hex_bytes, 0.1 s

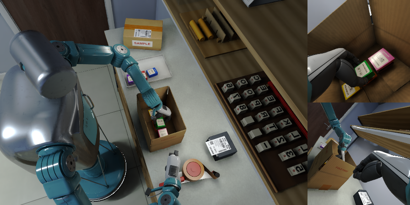R 118 929 253, 12 82 56, 18 -57 80, 0, tips 15 41 124, 21 51 126, 5 49 125. L 80 1090 494, -22 95 -21, -93 -27 -26, 43, tips 15 -17 124, 21 -75 125, 4 -76 125. Base. Camera 1161, 4 87 49, 100 -4 0

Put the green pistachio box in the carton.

800800800800800800FFF8008008008008008008008008007FF7FE805800800800B2080083A8068007D38067FF7E1806800800800
